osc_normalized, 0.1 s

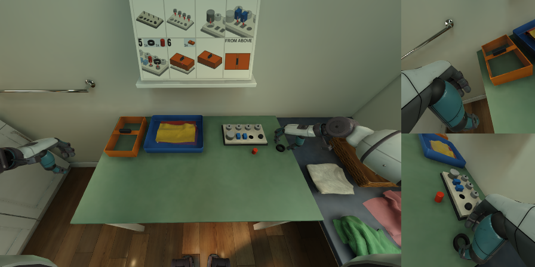R 600 -447 51, 2 3 -100, 70 71 3, 44, tips 22 26 153, 30 90 155, 6 91 154. L 440 548 161, -1 -1 -100, -97 -26 1, 56, tips 22 -19 154, 30 -96 155, 6 -96 155. Base. Head 0 52. Camera 170 0 693, 61 0 -79, 0 -100 0

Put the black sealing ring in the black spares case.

[0.000, 0.000, -0.015, 0.000, 0.000, 0.000, 0.00, 0.000, -0.006, 0.000, 0.000, 0.009, 0.000, 0.000, 0.006, -0.002, 0.000, 0.000, 0.000, 0.000, 0.000, 0.000, 0.05, 0.000, 0.000, 0.000, 0.000, 0.000, 0.000, 0.000, 0.000, 0.000, 0.000, 0.000, 0.000, 0.000, 0.000]
